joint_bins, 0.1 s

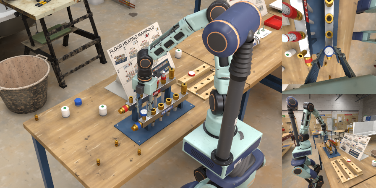R joints 37 19 70 128 -24 48 123, 350 152 143, 0 1 -100, -96 -27 0, 38. Torso joints 323. Base. Camera -569 1048 1253, 57 -54 -62, -69 -72 0

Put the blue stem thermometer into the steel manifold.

126 129 126 127 127 129 129 53 128 128 128 128
